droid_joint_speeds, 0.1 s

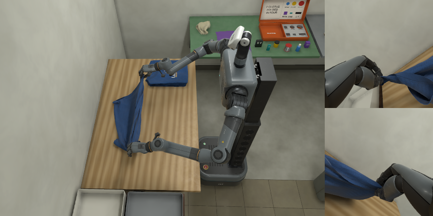R joints 16 51 -38 94 -12 -31 73, 668 -276 218, 48 2 -88, 88 2 48, 2, tips 14 38 123, 24 56 125, 6 58 126, -13 49 121. L joints 16 60 -37 90 -6 -25 75, 676 362 235, 47 1 -88, -88 -3 -47, 0, tips 19 -47 122, 25 -63 123, 6 -54 127, -13 -54 121. Torso joints 817. Base. Camera 381 1107 1758, 7 -58 -81, -100 -5 -5

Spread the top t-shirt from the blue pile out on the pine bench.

[-0.37, 0.06, 0.07, 0.25, -0.11, -0.04, 0.04, 1.00, 0.000, 0.000, 0.000, 0.000, 0.000, 0.000, 0.000, 0.000, 0.000, 0.000, 0.000, 0.000, -0.32, 0.13, 0.03, 0.26, 0.05, -0.04, 0.04, 1.00, 0.000, 0.000, 0.000, 0.000, 0.000, 0.000, 0.000, 0.000, 0.000, 0.000, 0.000, 0.000, 0.000, 0.000, 0.000, 0.00]
